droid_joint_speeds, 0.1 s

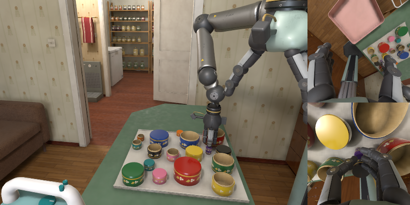R joints 46 85 -101 123 -42 -30 -99, 233 -400 70, 0 -1 -100, -83 -56 0, 8, tips 0 -12 144, 23 13 147, 0 14 147, -23 13 147. L joints 123 -10 -118 69 -70 42 -101, 554 -84 441, 0 0 -100, 0 -100 0, 126, tips 0 76 145, 23 -74 147, 0 -74 147, -23 -74 147. Torso joints 899. Base. Camera 932 54 564, -59 -73 -36, -78 63 0

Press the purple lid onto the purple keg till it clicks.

[-0.06, -0.08, -0.03, -0.11, 0.11, -0.01, -0.06, 0.95, 0.000, -0.042, 0.018, 0.000, 0.000, 0.000, 0.000, 0.000, 0.000, 0.000, 0.000, 0.000, 0.00, 0.00, 0.00, 0.00, 0.00, 0.00, 0.00, 0.00, 0.000, 0.000, 0.000, 0.000, 0.000, 0.000, 0.000, 0.000, 0.000, 0.000, 0.000, 0.000, 0.000, 0.000, 0.000, 0.00]
